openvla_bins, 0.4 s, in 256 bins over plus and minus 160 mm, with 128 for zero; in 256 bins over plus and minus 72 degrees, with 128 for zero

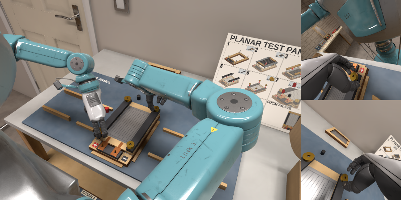R 23 17 773, 0 75 67, 61 -53 59, 32, tips 16 23 124, 24 70 125, 7 70 125. L -173 99 704, 0 74 67, -51 -58 64, 31, tips 16 -24 124, 24 -70 126, 7 -70 125. Base. Camera 614, 0 -74 -67

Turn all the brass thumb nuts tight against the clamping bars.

128 128 128 128 128 128 84 128 128 128 128 128 128 128 128 128 128 128 129 128 128 128 87 128 128 128 128 128 128 128 128 128 128 128 128
